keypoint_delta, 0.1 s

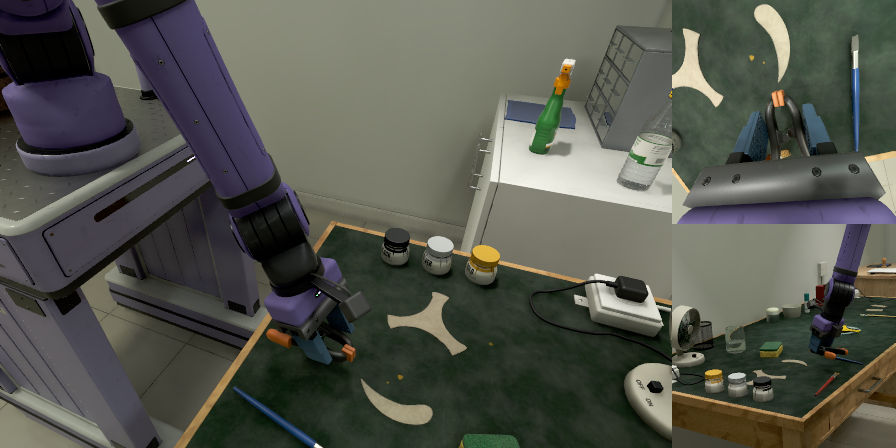R -5 429 332, 36 92 -14, -56 9 -83, 45. Camera 505, 1 58 81, 100 -1 0

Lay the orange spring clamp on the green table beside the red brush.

R485509487492501508515500516
